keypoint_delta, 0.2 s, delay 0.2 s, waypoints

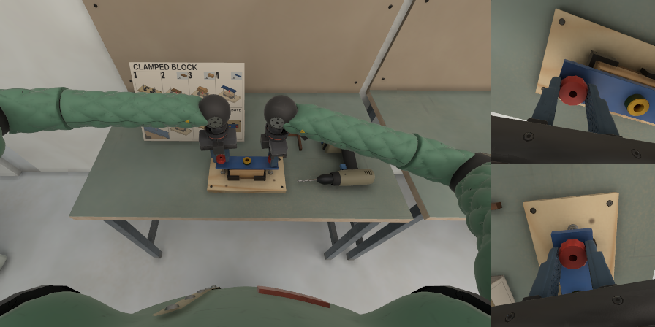R 92 626 462, 0 100 0, 12 0 -99, 30. L -84 625 464, 0 100 0, 100 0 9, 31. Base. Head 0 54. Camera 1512, 0 82 58, 100 0 0

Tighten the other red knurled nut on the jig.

R500502500456500492545500508 L500500500489500541511500459 B500500500 E500500
